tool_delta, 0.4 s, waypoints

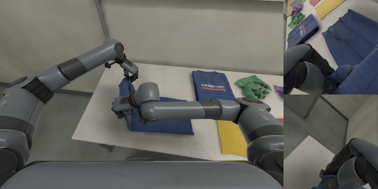R -101 490 223, -11 99 2, -98 -11 15, 2, tips 13 32 123, 24 49 124, 6 52 126, -13 48 121. L -70 495 458, -12 99 1, -99 -12 12, 0, tips 14 -40 123, 24 -52 125, 6 -55 125, -13 -47 121. Base. Head 0 55. Camera 1506, 0 82 57, 100 0 0

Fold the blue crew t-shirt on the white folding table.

R507514501500501495498t509543477i498476486m500483491r500499500 L506525503500500495500t509460477i498525487m500514493r499500500 B500500473
